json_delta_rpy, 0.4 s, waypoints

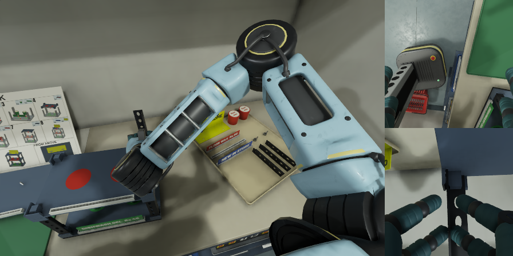R 498 -117 1088, 79 -30 -53, 37 93 3, 14, tips 19 -15 131, 19 15 131, -19 8 128, -19 -7 128. L 331 405 1105, -2 -8 -100, 99 -17 0, 112, tips 19 67 131, 19 -66 131, -19 -66 131, -19 66 131. Base. Head -32 44. Camera 122 -41 1486, 61 -38 -70, -53 -85 0

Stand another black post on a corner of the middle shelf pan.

{"right": {"position": {"x": 0.6, "y": -0.4, "z": -1.9}, "rotation": {"roll": 0.1, "pitch": 0.2, "yaw": 0.0}, "grip": 0.21, "thumb": {"thumb_x": 0.0, "thumb_y": -5.0, "thumb_z": 0.0}, "index": {"index_x": 0.0, "index_y": 5.0, "index_z": 0.0}, "middle": {"middle_x": 0.0, "middle_y": 4.0, "middle_z": 0.0}, "ring": {"ring_x": 0.0, "ring_y": -4.0, "ring_z": 0.0}}, "left": {"position": {"x": 0.4, "y": 0.1, "z": 0.0}, "rotation": {"roll": 0.1, "pitch": 0.0, "yaw": 0.0}, "thumb": {"thumb_x": 0.0, "thumb_y": 0.5, "thumb_z": 0.1}, "index": {"index_x": 0.0, "index_y": 0.4, "index_z": 0.1}, "middle": {"middle_x": 0.0, "middle_y": -0.6, "middle_z": 0.1}, "ring": {"ring_x": 0.0, "ring_y": 0.0, "ring_z": 0.1}}, "base": {"forward": 0.0, "left": 0.1, "turn_left": 0.0}}
